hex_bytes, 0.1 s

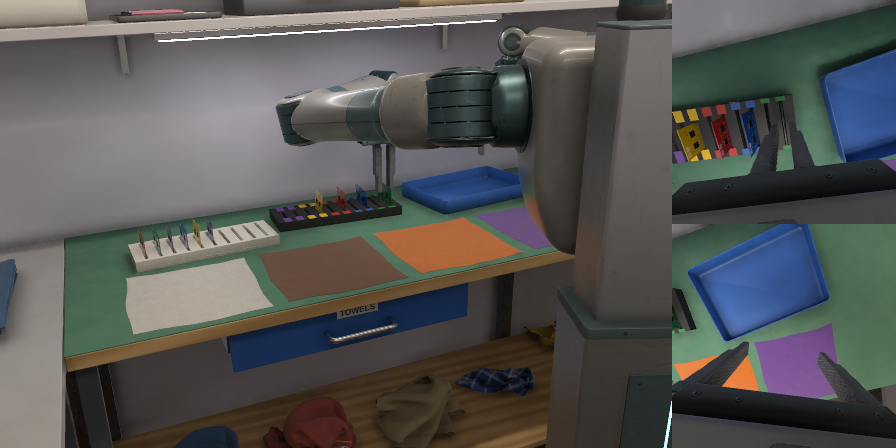R 416 375 1532, 0 100 0, 100 0 -4, 128. L 107 472 1569, 0 100 0, 95 0 31, 20. Base. Camera 534, -1 34 94, 100 4 0

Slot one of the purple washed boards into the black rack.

8008008008008008000008037FC7C8800800800D8F800800800
